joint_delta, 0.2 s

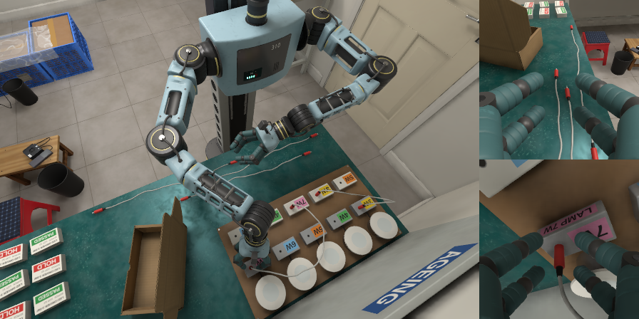R joints 80 41 -84 71 64 -76 -26, 640 -307 64, 31 -18 -93, 51 86 0, 27, tips 19 -22 131, 19 22 131, -19 22 131, -19 -22 131. L joints 84 19 -94 109 96 -20 74, 350 -208 190, -8 -91 -40, -99 10 -2, 28, tips 19 22 131, 19 -22 131, -19 -22 131, -19 22 131. Torso joints 644. Base. Camera 660 -373 816, -41 22 -88, 45 89 2

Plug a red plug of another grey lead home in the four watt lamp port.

R500502500503500499501501t500500499i500500500m500500500r500500500 L500500500500500500500501i500500500m500500500r500500500 B500500500
